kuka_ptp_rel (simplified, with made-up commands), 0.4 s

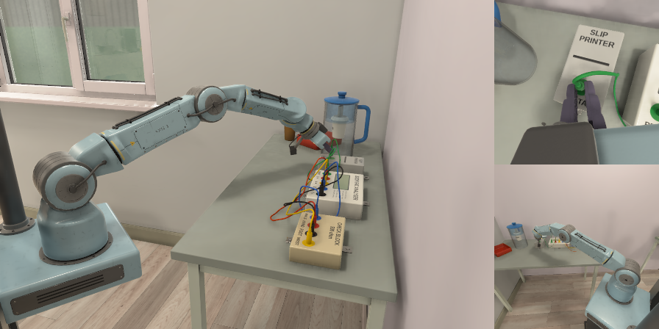R joints -6 66 -8 42 -35 39 34, 890 -18 873, 65 -29 -70, -39 -92 1, 11. Torso joints 427. Base. Camera -16 -880 1268, 51 78 -35, 84 -55 0

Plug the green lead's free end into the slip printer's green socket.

PTP_REL {A1 -0.25, A2 1.79, A3 -0.73, A4 0.39, A5 0.18, A6 -2.22, A7 2.04}
GRIP(0.0)
